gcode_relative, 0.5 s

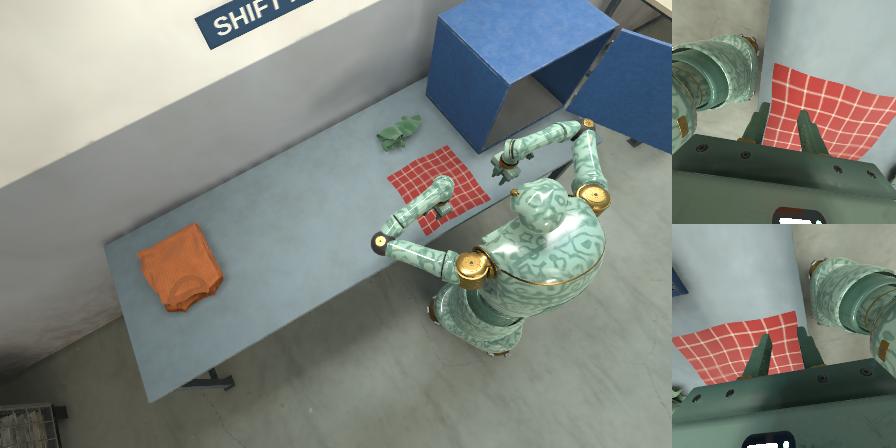R 382 -154 141, -1 1 -100, -100 1 1, 36. L 386 154 143, -1 0 -100, 100 1 -1, 40. Base. Camera -43 671 1547, 39 -9 -92, -47 -88 -11

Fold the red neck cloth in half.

M100 (base) -1.1 -15.1 0.0
